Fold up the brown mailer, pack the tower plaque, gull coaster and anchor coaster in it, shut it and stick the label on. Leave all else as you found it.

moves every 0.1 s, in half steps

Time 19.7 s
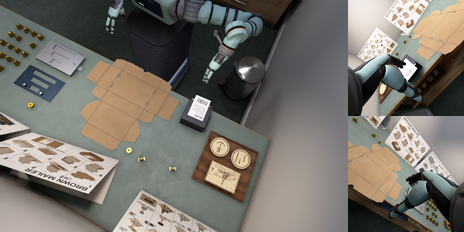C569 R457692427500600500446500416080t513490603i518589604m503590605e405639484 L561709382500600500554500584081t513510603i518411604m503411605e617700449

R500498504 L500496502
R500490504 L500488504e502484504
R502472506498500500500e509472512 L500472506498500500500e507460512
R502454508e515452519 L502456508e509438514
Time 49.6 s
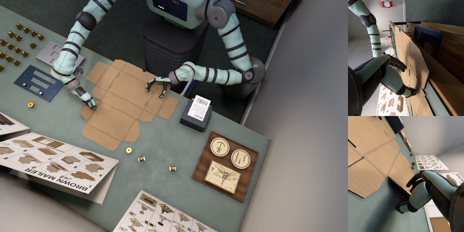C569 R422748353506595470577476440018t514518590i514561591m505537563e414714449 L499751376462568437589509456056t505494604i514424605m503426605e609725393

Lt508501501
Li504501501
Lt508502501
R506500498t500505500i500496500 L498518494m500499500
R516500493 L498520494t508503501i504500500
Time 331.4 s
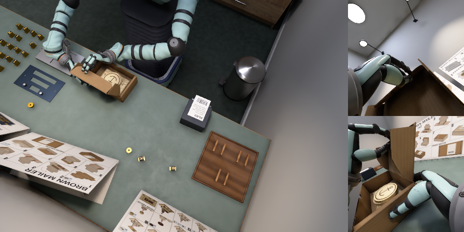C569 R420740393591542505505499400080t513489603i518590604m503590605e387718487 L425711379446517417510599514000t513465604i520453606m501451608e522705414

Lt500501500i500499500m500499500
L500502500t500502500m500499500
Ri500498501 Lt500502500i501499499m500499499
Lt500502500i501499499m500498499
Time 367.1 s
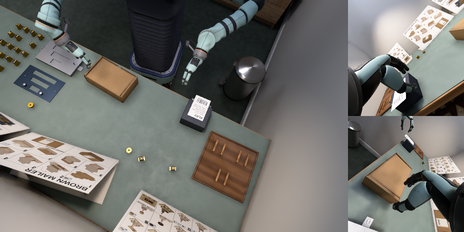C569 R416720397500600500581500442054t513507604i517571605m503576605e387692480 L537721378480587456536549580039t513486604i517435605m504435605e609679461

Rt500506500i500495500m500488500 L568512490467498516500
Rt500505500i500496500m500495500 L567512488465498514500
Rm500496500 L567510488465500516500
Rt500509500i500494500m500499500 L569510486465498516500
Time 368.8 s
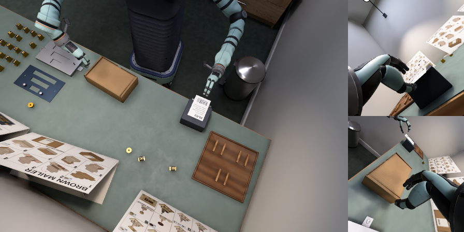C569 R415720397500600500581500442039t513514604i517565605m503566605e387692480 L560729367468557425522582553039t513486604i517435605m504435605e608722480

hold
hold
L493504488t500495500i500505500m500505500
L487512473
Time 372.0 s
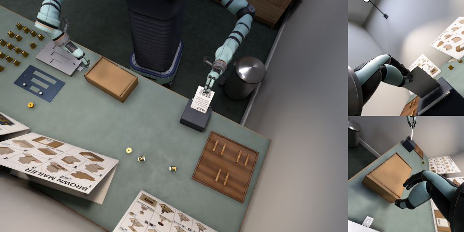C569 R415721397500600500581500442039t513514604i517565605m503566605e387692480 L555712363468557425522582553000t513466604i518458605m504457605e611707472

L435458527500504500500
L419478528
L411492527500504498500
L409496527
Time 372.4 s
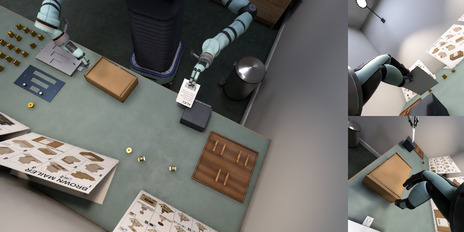C569 R415721397500600500581500442039t513514604i517565605m503566605e387692480 L537709368466557425524582552000t513466604i518458605m504457605e610700466

L409496527500504500500e470508462
L409496529
L407496529500504500500
L409498527502504500500
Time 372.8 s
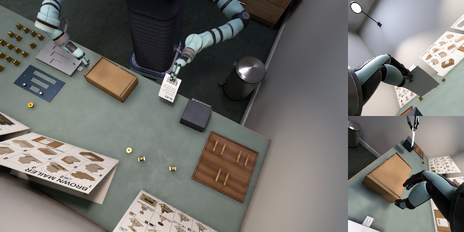C569 R415721397500600500581500442039t513514604i517565605m503566605e387692480 L516709374465558426525582552000t513466604i518458605m504457605e603704458

L409496527502504500500
L409496527500504500500e442528461
L409496527500504500500e436526461
L409496529500504500500e430530466
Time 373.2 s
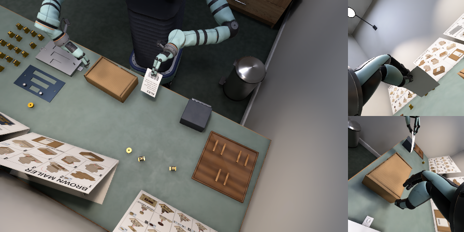C569 R415721397500600500581500442039t513514604i517565605m503566605e387692480 L496709379463558428526581552000t513466604i518458605m504457605e590710449

L409498529500504500500e426530470
L409498527500504500500e422526472
L411496527500504500500e421524474
L411496527e419522480
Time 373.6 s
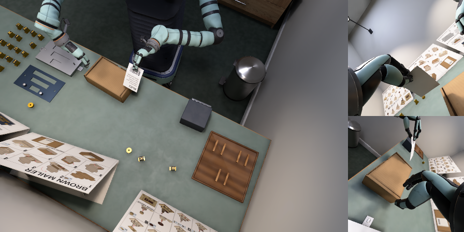C569 R415721397500600500581500442039t513514604i517565605m503566605e387692480 L475710384461558428528581551000t513466604i518458605m504457605e573717443

L411496527500504500500e415518484
L409496529e415512488
L411498529500504500500e415510492
L413498527e418506496
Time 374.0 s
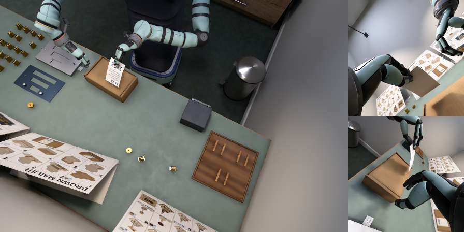C569 R415721397500600500581500442039t513514604i517565605m503566605e387692480 L455710390460558430529581551000t513466604i518459605m504457605e554720441

L417500524500502500500e420502500
L437512519500502500500e440504505
L461522514500502500500
L482516509
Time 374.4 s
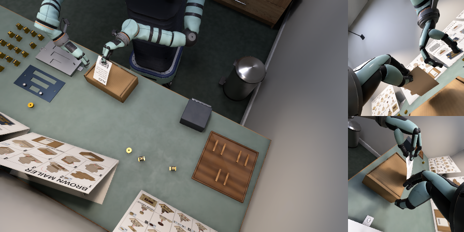C569 R415721397500600500581500442039t513514604i517565605m503566605e387692480 L442713394459559430530581551000t513466604i518459605m504457605e540722442

hold
hold
L502496502
Rt500502500i500498500m500498500 L502498502t502488496i499510496
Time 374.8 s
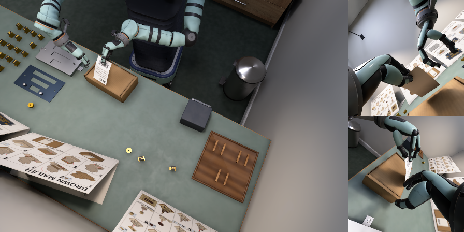C569 R415721397500600500581500442039t513514604i517565605m503565605e387692480 L442714394459559430530581551000t513466604i518459605m504457605e540722442

Rt500504500m500499500 L504508502502498506500
Rt501516497i500490498m500495499 L508520504505496510500
Rt500502500i500499500m500499500 L509522510504498508500
Rt501513497i500491498m500495499 L509520514
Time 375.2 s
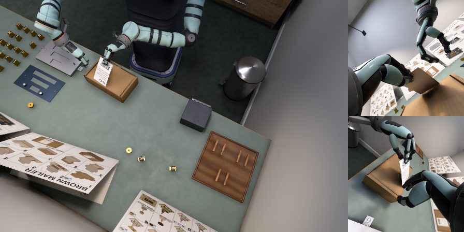C569 R415721397500600500581500442026t513522603i517560605m503562605e387692480 L443718395457558431525581553000t513467604i519460605m504457605e540726445

Rt499493501i500503501m500500501 L511520517t503486495
R506496500i500503501 L511522517
R529498486500498500500 L511522515e508510506
R553502471500496500500 L509522514e508508506
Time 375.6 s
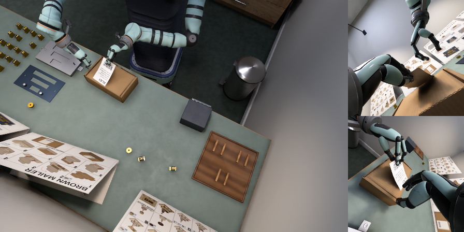C569 R419721395501600500582499443032t512517604i517562605m503562605e390692478 L444724398457558431525581553000t513467604i519460605m504457605e543729447

R564504465500496500500 L511522511e506510508
R564504465498496500500 L509520510e504510508
R564510467498496500500 L507518510e504508506
R558518469498496502500 L505516510
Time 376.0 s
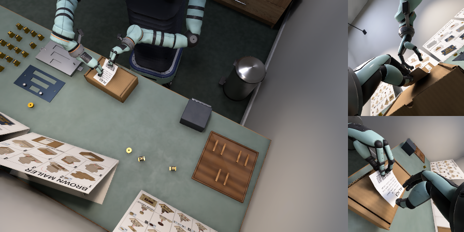C569 R433724386501600500584499445033t512517604i517562605m503562605e403690470 L446729400457558431525581553000t513467604i519460605m504457605e545732449

R537534480 L504508506
R518548493
R504544502
R500528504
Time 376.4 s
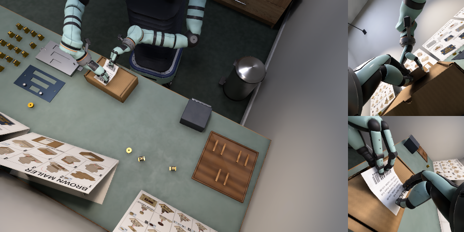C569 R436733384500600500584500446033t512517604i517562605m503562605e410693467 L446730400457559431525581553000t513467604i519460605m504457605e545732449

R500510504
Li497510495
R500500506
Rm500501500
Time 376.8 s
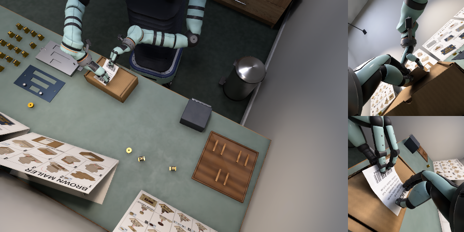C569 R436734384500600499584499446033t512517604i517562605m503562605e410694467 L446730400457558431525581553000t514467604i520460605m504457605e545732449

hold
hold
R500504504m500501501
R500510504
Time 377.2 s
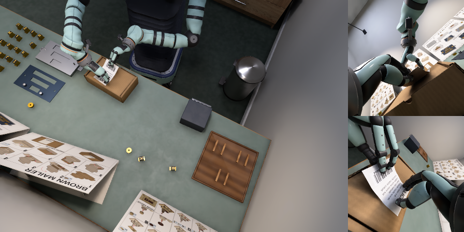C569 R436734384500600499584499446033t512516604i518562605m503562605e410694467 L446730400457558431525581553000t514467604i520460605m504457605e545732449

R500512504m500502501
R500514504502500500500t501500501
R500516504i501500500
hold
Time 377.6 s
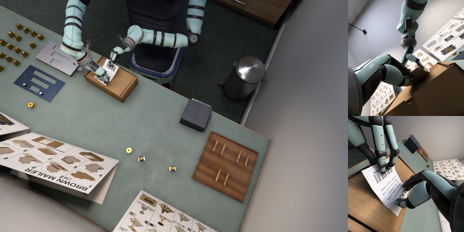C569 R436734384500600499584499446033t512516604i518562605m503562605e411693467 L446730400457558431525581553000t514467604i520460605m504457605e545732449

R500518504m500503501
hold
hold
Lt502493498i498505498m500502499
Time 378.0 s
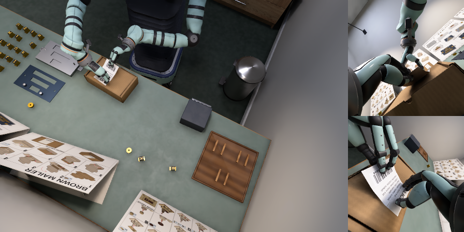C569 R437734384500600500584500446033t512516605i518562605m503561605e411693467 L446730401457558431525581553000t514467604i520460605m504457605e545732449

Ri500501500 L500496500t501500500i500501500m500501500
Rm500504502 Lt500501500i500499500m500499500
Lt500502500i500498500m500498500
Ri499501500 Lt500502500i501495501m500497500
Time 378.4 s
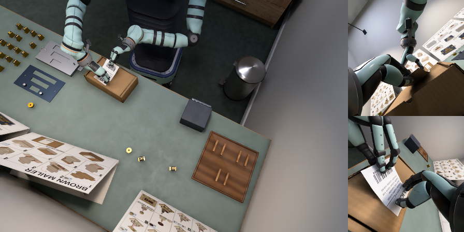C569 R437734384500600499584500446033t512516605i518563605m503562605e411693467 L446730401457558431525581553000t513470605i520460605m504456605e545732449

Lt500502499i501495500m500496500
Rt502500500 Lt500508499i502485500m500491500
Ri500499500 Lt500509499i500491499
R498518504m500505502 L500496500t500509499i499489499
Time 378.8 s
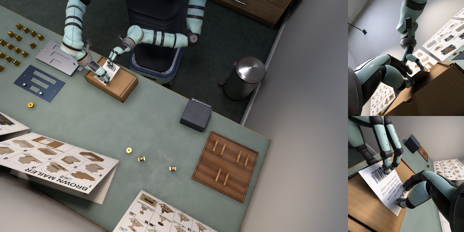C569 R437734384500600499584500446033t512516604i517563605m503561605e411693467 L446730400457558431525581553015t513477604i520450605m504447605e545732449

Lt500506500i498495500
Rm500505502
Li498499500
Rm500505502 L500496500t499500500
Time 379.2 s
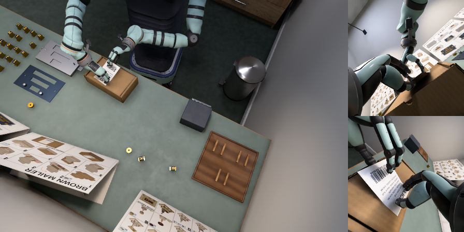C569 R436734384500600499584499446033t512516604i518562605m504562605e411694467 L446729400457558431525581553022t513481604i518446605m504446605e545732449

Lt500499500
Rt502499501m500506502 L498494498t500498500
Ri501500500 L498494496t500498500
L498494496t500498500
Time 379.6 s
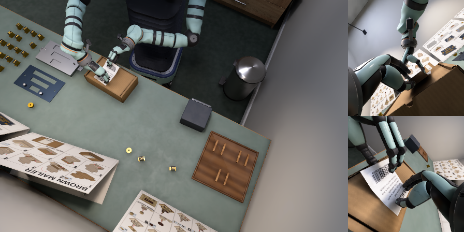C569 R436734384500600499584500446032t512517604i518562605m504562605e411693467 L446728400457558431525581553021t513479604i517446605m504446605e544732449

L500494496t500498500
Lt500498500
Ri499500500 Lt500498500
L500500498
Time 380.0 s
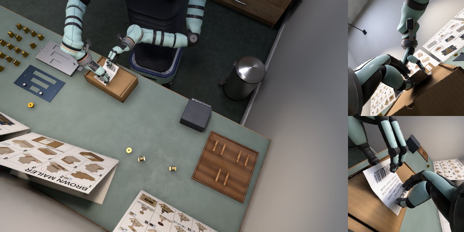C569 R436734384500600499584500446032t513517605i518562605m504562605e411693467 L446728400457558431525581553018t513477604i517446605m504446605e544731449

hold
Rt502498501
Rt502497501
hold
L502500496
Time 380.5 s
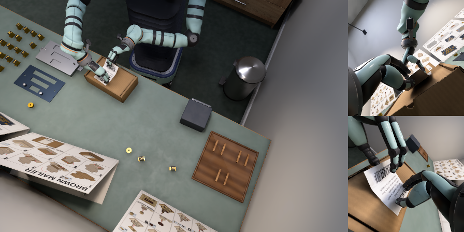C569 R436734384500600499584500446032t513517605i517562605m504562605e411693467 L446728400457558431525581553018t513477604i517446605m504446605e544731449

Rt503497500 Lt499500501
Lt498500501
Rt503496500
Rm500506503
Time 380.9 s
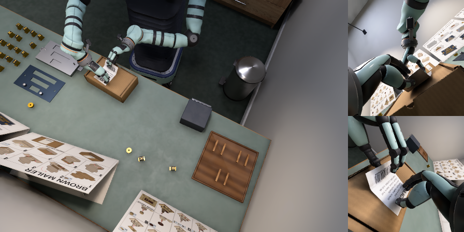C569 R436734384500600499584500446033t513517604i517562605m504562605e411693467 L446728399457558431525581553018t514477605i517446605m504446605e544731448

hold
Lt497502499i500498500m500498500
L502498502504500498500t497505499i500495500m500495500
R500520504t503497501m499507503 L504496506506500496500t497506499
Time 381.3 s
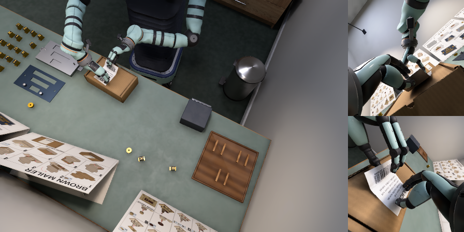C569 R436734384500600499584499446033t513516604i517562605m504562605e411694467 L446728399457559431525581553020t513477605i517445605m504445605e544731448

L506494508508500494500t497506499
L507494510512500493500t499503499
Rt503497501 L509496514512500493500t501499500
L511500517512500493500t502497500
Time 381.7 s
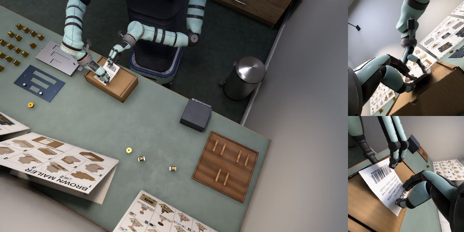C569 R437734384500600499584499446033t512516604i517562605m503561605e411694467 L448727402461566436529575560029t511483604i517441605m504441605e545731448

Rm500508502 L513500521510500493500
L513498523508500494500e506504504
Rm500509502 L513498521506500498500e506504504
L511500519e506506506
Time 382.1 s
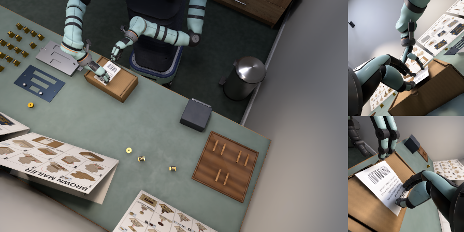C569 R437734384500600499584499446033t512516605i517562605m503562605e411693467 L451728407463571441532570564027t512480604i517441605m504441605e547733450

hold
L502498502
L500498500
hold
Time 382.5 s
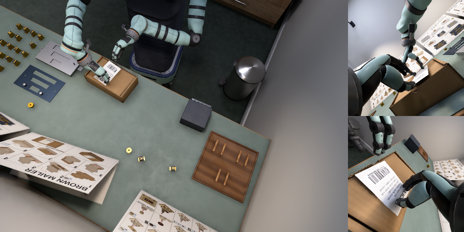C569 R436734384500600499584500446033t512517605i517562605m503562605e411693467 L452728409463571441532570564027t512480604i517441605m504441605e548733450

R498516504t504494501i500502500m500511502 L500498498502498498500
R498490504t504492501i500504500m500514502 L500484496512498493500
R494458506t504491501m500514502 L496470496523500487500
R469440528500514498500t499497499m500505500 L494470494527502483500
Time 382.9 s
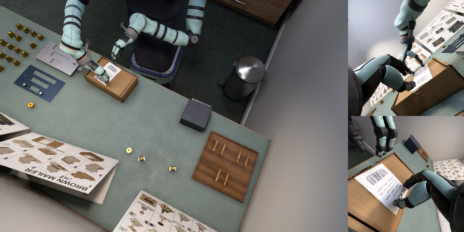C569 R436731384500600500584500446046t516510605i517565605m503574607e409692467 L452725408467579448535561571027t512480604i517441605m504441605e544732449

R441444557500530500500t497502499m500494499 L490476493527504481500
R426456574500536500500m500492498 L481490483527506481500e465462476
R424460574500536498500m500493499 L476504471525508481500e468454472
R426462570502536498500 L476510465525508481500
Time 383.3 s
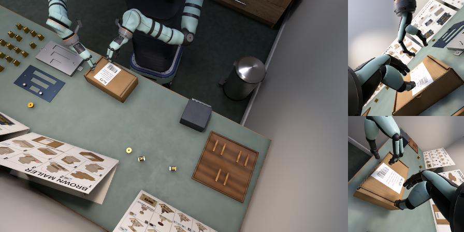C569 R421720398500600498568499427042t513512605i517566605m503568605e385694482 L448724404478592466546540579027t512480604i517441605m504441605e536725444

R425460568504538498500 L476512465525510481500
R425458568502538500500 L478516469523508483500
R429460566502536500500 L483520475519506487500
R454474544502522500500 L491522486512504491500
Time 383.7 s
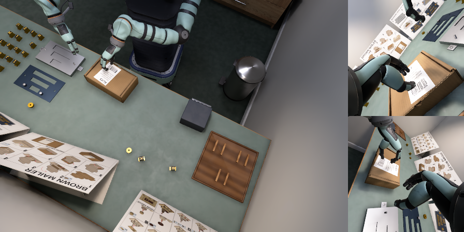C569 R404712412500600499544499410041t513512605i517566605m503566606e370689499 L443728397490598485555518582027t512480604i517441605m504441605e528716441

R485490517 L500522496
L504524498502500500500
R504498500502500500500 L504522500
L502512502
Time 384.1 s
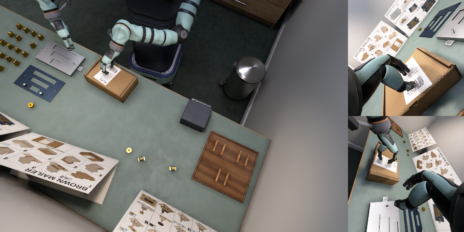C569 R402711414500600500542500409041t513512605i517566605m503566606e369688501 L443733397492599487556515582027t512480604i517441605m504441605e528717442

hold
hold
Lt501500501
hold
hold
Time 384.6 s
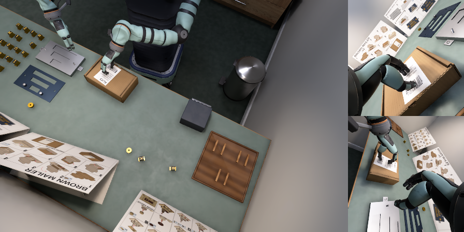C569 R402711414500600500542500409041t513512605i517566605m503566606e369688501 L443734397491599487556515582026t512480605i517441605m504441605e528717442

hold
R504496500
Lt501501500
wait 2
L502502502
L502504502
L502506502
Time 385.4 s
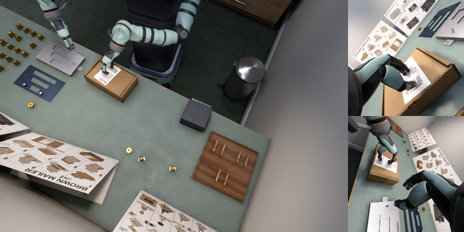C569 R402711414500600500542500409041t513512605i517566605m503566606e369688501 L443734397491599487556515582026t512479604i517441605m504441605e528717442

L502508500
L502508500t501502501
hold
Lt501503501
hold
R502498500 Lt502504501
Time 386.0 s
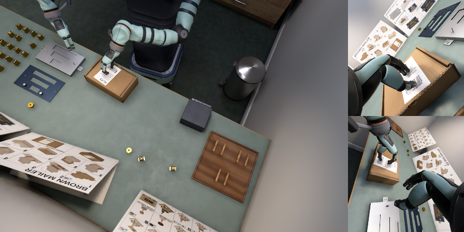C569 R402711414500600500542500409041t513512605i517566605m503566606e369688501 L443734397491599488556515582025t512479604i517441605m504441605e527717442

L502508500502500498500
L502508500510500491500
L502508498515500489500
L500506498517500487500t501505501
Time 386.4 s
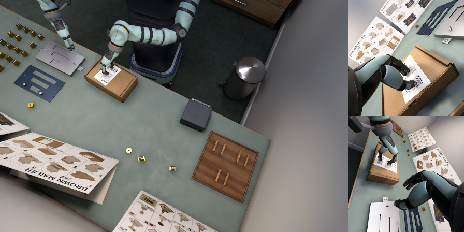C569 R402711414500600500542500409041t513512605i517566605m503566606e369688501 L443735397496600495557506582025t513478604i517441605m504441605e525715441

L500506500517500487500t501506501
L502508502514500491500
L504510502510500493500t499499500
L504510502t499497499i501501501m500500501
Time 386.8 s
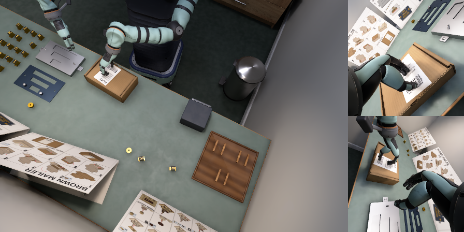C569 R402711414500600500542500409041t513512605i517566605m503566606e369688501 L443734397503600505556494582030t514483605i517440605m504441605e520711441

hold
hold
L502468502t500502500i501499501m500497500e499468486
L508440500t500508500i501492501m500490500e503454478
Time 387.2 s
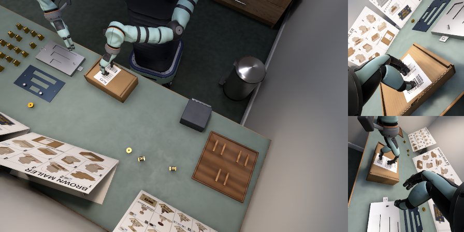C569 R402711414500600500542500409041t513512605i517566605m503566606e369688501 L443732397504600505556494582027t513480604i518441606m504441606e521708440

L539442488500508500500t500514500i500486500m500486500e529474480
L571460476498516502500t500516500i500485499m500485500
L585466470498518502500
L586470467498520502500t500506500
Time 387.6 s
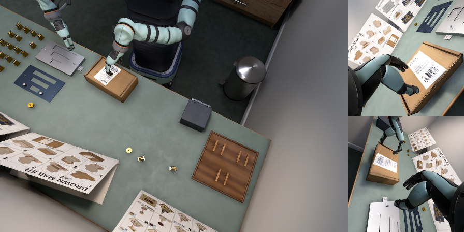C569 R403711414500600500542500409041t513512605i517566605m503566606e369687501 L455722392503600504564495577058t513496605i518426605m504425606e532706435

L584470468498520502500
L582470468498518502500
L582470468498518502500
L582470468498518502500
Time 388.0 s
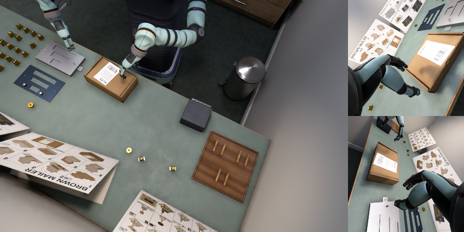C569 R402711414500600500542500409041t513512605i517566605m503566606e369687501 L471717385502600501574498568061t513498605i518424605m504424605e546705433

L582470468498518502500
L577472470498518502500
L547482482500510500500
L516492495
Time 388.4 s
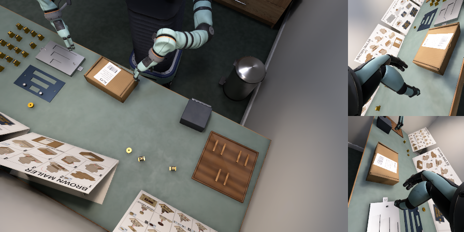C569 R403711414500600500542500409041t513512605i517566605m503566606e369687501 L488711378500600500582500557061t513498605i518424605m504424605e555702433

L502496502500500500500
hold
hold
hold
